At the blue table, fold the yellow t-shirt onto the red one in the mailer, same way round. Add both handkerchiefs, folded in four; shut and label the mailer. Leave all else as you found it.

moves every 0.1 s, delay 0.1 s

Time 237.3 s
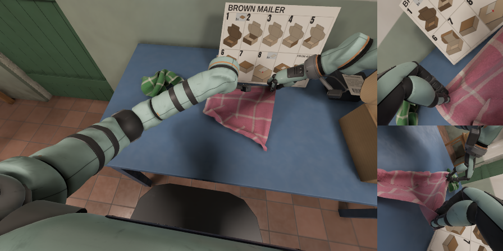C561 R573607344504595530401500514000t511535606i517543606m502542607e611520275 L523616352500600506502506400000t511467605i514457605m504459605e455597303 E509554

R498482490e506494489 L497480495502505500500e493489509
R498483489498500500500e506495489 L498482496501508501500e494491507
R498483487e505494489 L500482497501511502500
R497484486498500500500e505495489 L502483499501512502500
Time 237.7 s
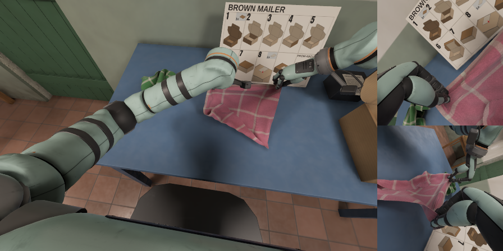C561 R573600340504596529401500514000t511535606i517543606m502542607e614517269 L522608350500600509493509401000t511467605i514457605m504459605e452593307 E509554

R497485486497500501500e506497489 L503484500501512501500
R497486486497500501500e506498489 L503485500501512501500
R496486485497500500500e506499489 L503485500501512502500
R496485485e506500489 L503485500501513502500
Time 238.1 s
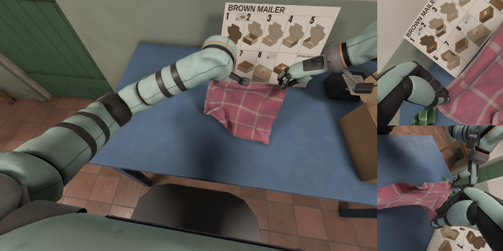C561 R572594334504597525401500514000t511535606i517543606m502542607e617515263 L524601350499599511474510404000t511467605i514457605m504459606e449588310 E509554

R497485485498500500500e506499488 L503484500501513501500
R496486485497500501500e505500490 L503484500500512501500
R496486485497500501500e505501490 L503485500501512501500
R496485485497499500500e504499490 L504485500501512501500
